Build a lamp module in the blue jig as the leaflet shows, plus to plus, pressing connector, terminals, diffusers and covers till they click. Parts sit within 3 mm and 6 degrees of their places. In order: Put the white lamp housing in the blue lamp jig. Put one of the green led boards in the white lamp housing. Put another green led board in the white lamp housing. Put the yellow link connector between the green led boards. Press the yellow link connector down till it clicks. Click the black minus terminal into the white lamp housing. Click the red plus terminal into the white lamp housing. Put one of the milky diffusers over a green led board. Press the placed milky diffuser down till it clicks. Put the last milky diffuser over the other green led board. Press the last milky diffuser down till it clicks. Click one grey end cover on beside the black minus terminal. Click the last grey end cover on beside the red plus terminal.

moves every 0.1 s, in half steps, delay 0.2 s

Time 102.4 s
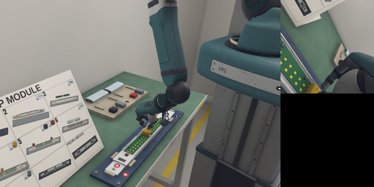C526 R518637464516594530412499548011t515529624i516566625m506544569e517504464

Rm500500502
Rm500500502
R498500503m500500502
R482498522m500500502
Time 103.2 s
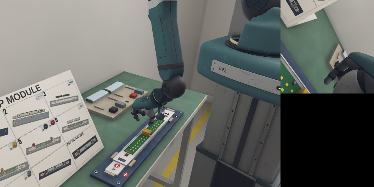C526 R513636470516594530412499548023t515520624i515573625m506544574e517501464

R428494584500500500500
R428494584
R429496582500500500500
R429500582
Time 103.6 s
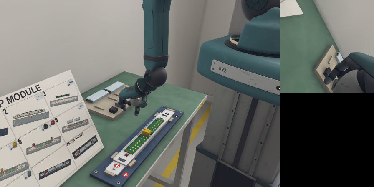C526 R499635487515594530412499548023t515520624i515573625m506544574e517496463

R433506577
R449520557
R468528534
R486522512
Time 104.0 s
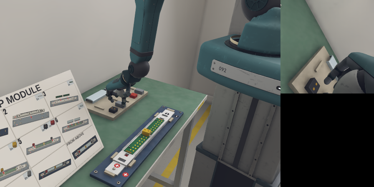C526 R485635504515594530412499548023t515520624i515573625m506544574e516498463

R495508504502500501500
hold
hold
R501514498
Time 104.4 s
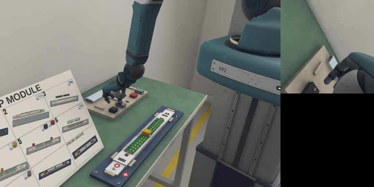C526 R483639507515594530412499548023t515520624i515573625m506544574e515503463

R501530496
R501536496
R498528499
R500518500
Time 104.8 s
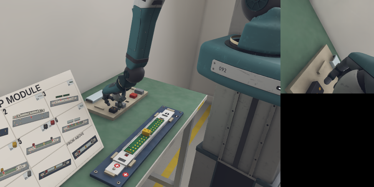C526 R483643506515594530412499548023t515520624i515573625m506544574e515506463

hold
hold
Rt500505500i500495500
hold
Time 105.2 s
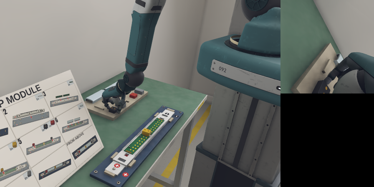C526 R483646506515594530412498548023t515520624i515573625m506544574e515510463

Rt500505500i500495500
Rt500504500i500495500
Rt500504500i500495500
Rt500502499i500498499
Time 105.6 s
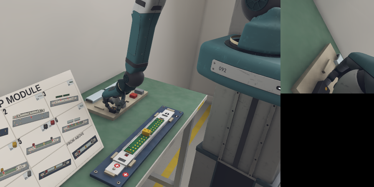C526 R483646506515594530412498548016t515525625i515568626m506544574e515510463

Rt500506498i501494498m500500498
Rt500508498i501492498m500500497
Rm500500497
Rm500500497
Rm500500497
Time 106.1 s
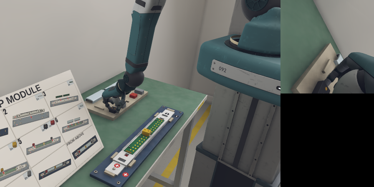C526 R483646506515594530412498548014t515526624i515567625m507544572e515510463

Rm500500497
Rm500500497
R500498500
R500486500m500500497
R500472500
R501452498t501508498m500500497
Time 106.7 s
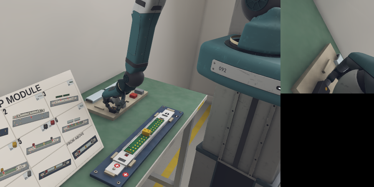C526 R483646506515594530412498548014t515526624i515567625m507544567e515509463

R506438492
R526446467
R547464440i501492498m500501499
R559484424
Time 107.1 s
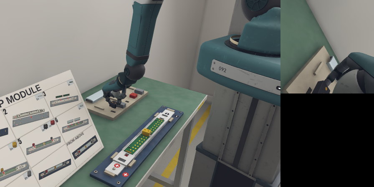C526 R483637505514594530412498547014t515526624i515567625m507544564e515501463

R563498419498500499500
R563506419
R564506420
R564506420
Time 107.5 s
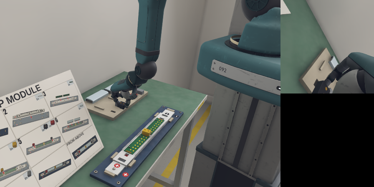C526 R494632491514594530412498547015t515526624i515567625m507545563e516494462

R562504424
R549504439
R534504456
R519502477
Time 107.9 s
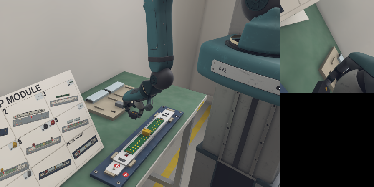C526 R506633475514594530412499547015t515526624i515567625m507545563e516496462

hold
hold
hold
B496500500
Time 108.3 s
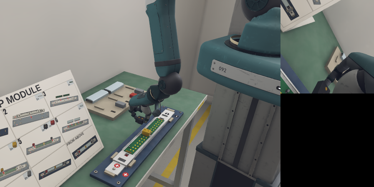C526 R511634469515594530412499547015t515526624i515567625m507545563e515498462

B485500500
B469500500
B455500500
B445500500
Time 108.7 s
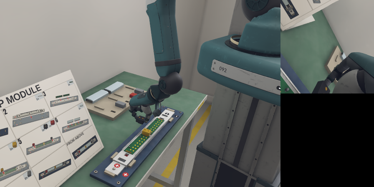C526 R512634470515594530412499547015t515526624i515567625m507545563e517498464

B441500500
B443500500
R498500499 B451500500
B464500500
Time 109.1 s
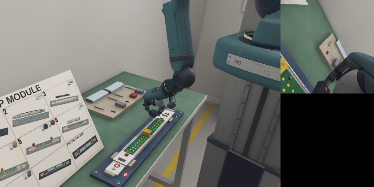C526 R527634487515594530412499547015t515526624i515567625m507545563e531498480

B480500501
hold
hold
hold
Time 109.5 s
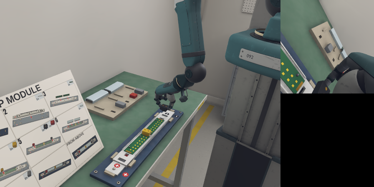C526 R537634499514595529412499547015t515526624i515567625m507545563e541498491

hold
hold
hold
R498502499
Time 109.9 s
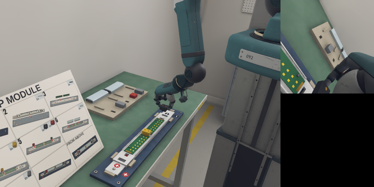C526 R537634498515594530412499547015t515526624i515567625m507545563e541498491

R495518497
R495534494500500503500
R495538494
R495532497
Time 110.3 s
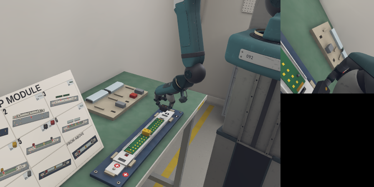C526 R536635498514594530412499547015t515526624i515567625m507545563e541499491

R498518499
R500506500500500500500
hold
hold
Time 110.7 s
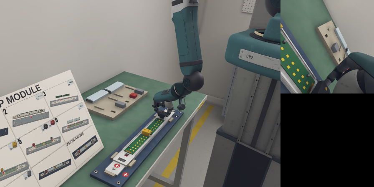C526 R535641497513595530412498547015t515526624i515567625m507545563e539506491

R500504497
R501508498
R501510498
R500510500
hold
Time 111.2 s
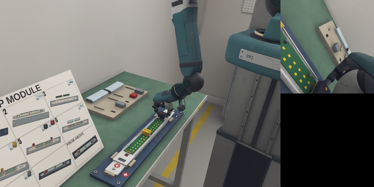C526 R536642497513595530412498547015t515526624i515567625m507545563e539508491

hold
hold
Rt501511498i502489497m500500501
Rt501522494i503479493m500500502
R500504500t503533487i506468486
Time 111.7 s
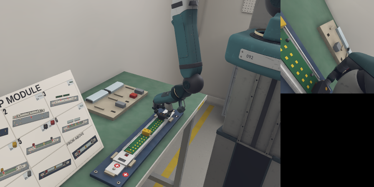C526 R536643497513595530412498547015t515526624i515567625m507545563e539509491

R500506500t503534486i506467485m499500500
R500510500t504534486i507466485m500500499
R500514500
R500516500498500499500
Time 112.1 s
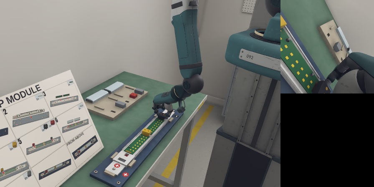C526 R536644497513595530412498547013t515528624i515566625m506545564e539509491

R500520500
hold
hold
R499510502
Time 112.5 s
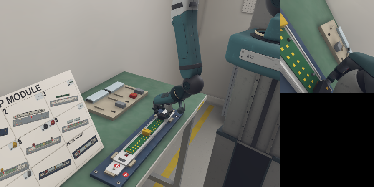C526 R536644497513595530412498547012t514528624i515566625m507545563e539509491

R499502502
R499498502
R500494500
R500494500
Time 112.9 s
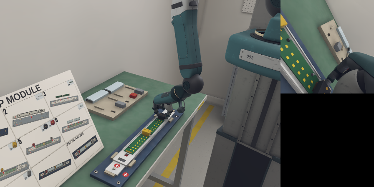C526 R536644497514595529412498547012t515528624i515566625m507545563e539509491

hold
hold
hold
R500504500t502518495i503482495
R500508500t499500500i500499500
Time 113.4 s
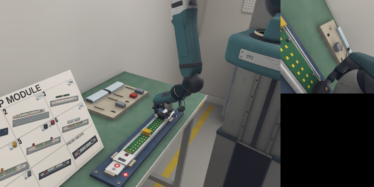C526 R536643497514595529412498547012t515528624i515566625m507545563e539508491

Rt500498500i500502500
R500502500t500496500i500504500
R500496500t500493500i500507500m500499503
R500488500t501493500m500499506
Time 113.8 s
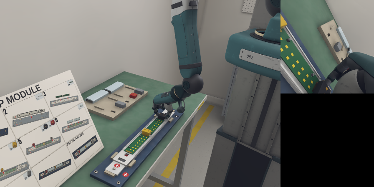C526 R535644497514595529412498547016t514525624i515568625m507545563e539509491

R501476498t500496500i500502500m500500506
R500470500t500499500m500500506
R500468500t500501500m500500505
R500470500
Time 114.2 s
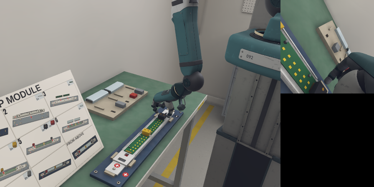C526 R536641497514595529412498547025t515519624i515574625m507544569e539506491

R500480500
Rm499500501
hold
Rm500500501
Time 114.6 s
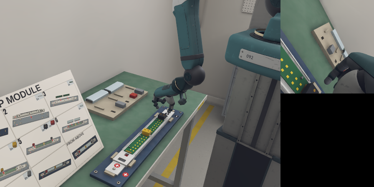C526 R535636497514595529412498547024t515520624i515573625m507544573e540500490

R499500504
R485500524
R468498548
R452496574503502500500
R443494590
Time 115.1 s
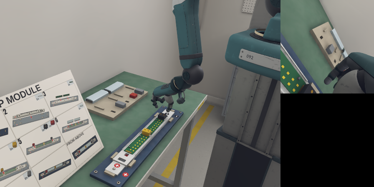C526 R532636502514595529412498547023t515520624i515573625m507544574e540499491

R438494596
R437492598501500498500
R437494595
R437494595503500500500
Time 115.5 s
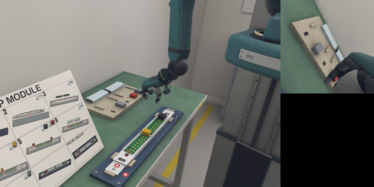C526 R522635518514594530412498548023t515520624i515573625m507544574e542496491

R437500595
R440506590
R454520568
R473528542
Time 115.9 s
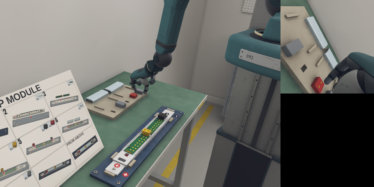C526 R508635540515594531412499548023t515520624i515573625m507544574e542500493

R487522518
hold
hold
R501500498
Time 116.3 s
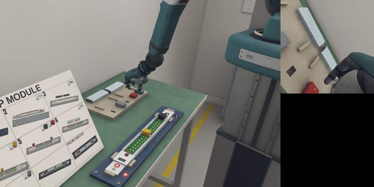C526 R504639546515594531412498548023t515520624i515573625m507544574e542506493

R501502498501498498500
R501516498
R500530497
R500534497
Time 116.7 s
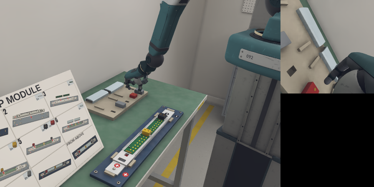C526 R504639546516594532412499547023t515520624i515573625m507544574e542507493

R501530498
R500516500
hold
hold
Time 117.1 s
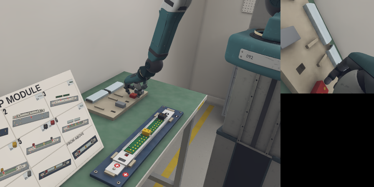C526 R504646546516594532412499547023t515520624i515573625m507544574e542512493

R500500500t500504500i500495500
hold
Rt500504500i500495500
Rt500504500i500494500
hold
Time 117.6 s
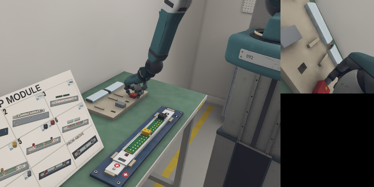C526 R504646546516593532412499547019t515523624i515570625m507544574e542513493

Rt500504500i500499500
Rt500502500i501496499
Rt500506499i501491498m500500498
Rt501507498i502489497m500500497
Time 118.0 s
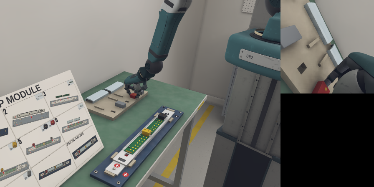C526 R504646546516593532412499547015t515525624i515568626m507544574e542513493

Rt501509498m500500497
Ri501490498m500500497
Rm500500497
Rm500500497
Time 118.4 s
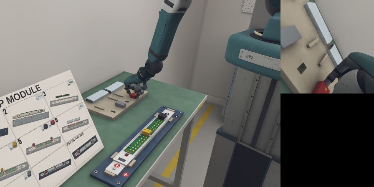C526 R504646546516593532412499547014t515526624i516566625m507544571e542513493

R500498500
R500486500m500500497
R501470498
R505446493m500500497
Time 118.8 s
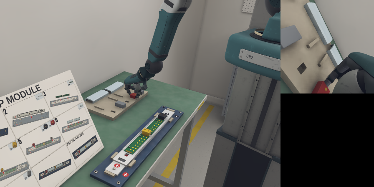C526 R504646546516593532412499547014t515526624i515566626m507544568e542513493

R510434485
R531444461m500500497
R551468433
R565490416
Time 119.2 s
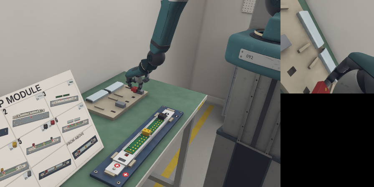C526 R505635544515593532412498547014t515526624i515566626m507544565e542503493

R568500411
R568504411
R567504413
R567506413
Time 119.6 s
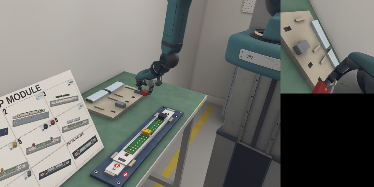C526 R518632526515593532412498547014t515526624i515566626m507544563e543495492

R568506411
R567504410
R566504412
R566506415
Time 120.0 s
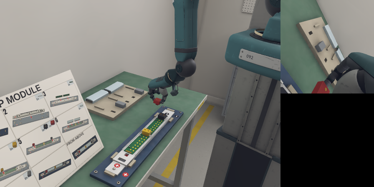C526 R532633508515593532412498547014t515526624i515566626m507544563e543495492

R564504418
R553504430
R539502449
R520502475
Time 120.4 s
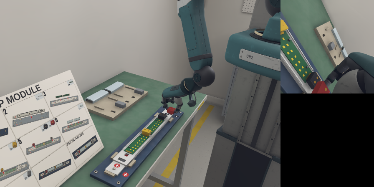C526 R545633491515594532412498547014t515526624i515566626m507544563e542501493

hold
R500500500
hold
hold
B506500500
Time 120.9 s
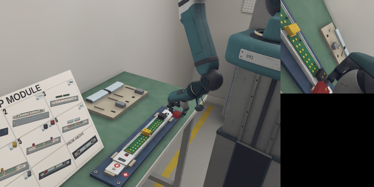C526 R549634486515594532412499547014t515526624i515566626m507544563e542506493

B517500500
B530500500
B541500501
B551500501
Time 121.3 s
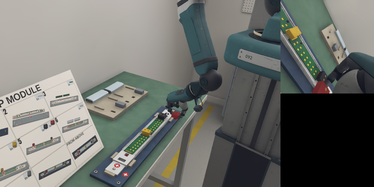C526 R546634483515594532412498547014t515526624i515566626m507544563e540506491

B559500501
B565500501
B569500501
B570500501
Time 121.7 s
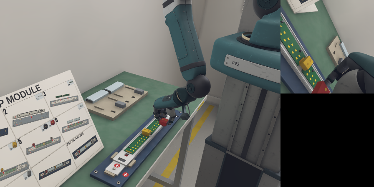C526 R532634467515594532412499547014t515526624i515566626m507544563e527506476

B568500501
B563500501
B556500501
B548500501
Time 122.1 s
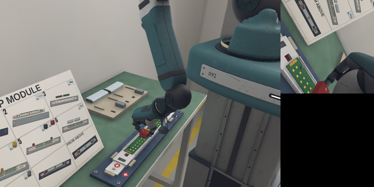C526 R513634445515594532412499547014t515526624i515566626m507544563e508506455

B538500500
B526500500
B513500500
hold
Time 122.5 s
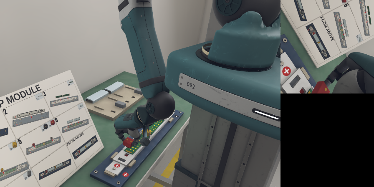C526 R500634431515593532412499547014t515526624i515566626m507544563e495506439

hold
hold
hold
hold
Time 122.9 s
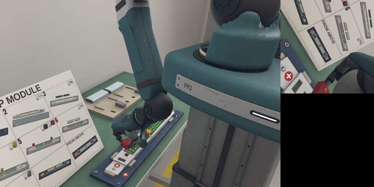C526 R499634430515594532411499547014t515526624i515566626m507544563e493506437

hold
R504518508501500498500
R505534514501500496500
R503538512
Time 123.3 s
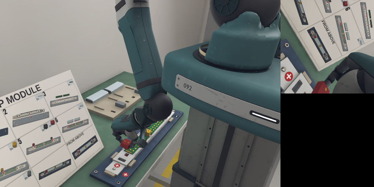C526 R499634430515594532411499546014t515526624i515566626m507544563e492506437

R501530506t500509498m500501500
R500518500
hold
hold
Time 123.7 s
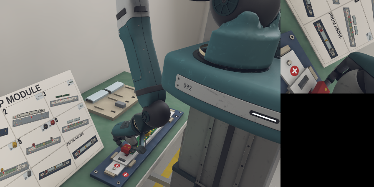C526 R500641432517593532411500547014t515526624i515566626m507544563e494511438

R500500500
hold
R500504500
R502508501500502503500
R502510501
R500510500
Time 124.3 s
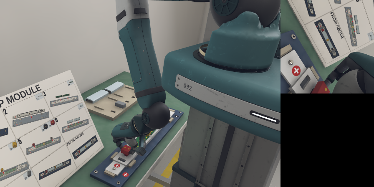C526 R500642432517593532412500547015t515526624i515566626m507545563e494513438

hold
hold
hold
R500496500
R500490500
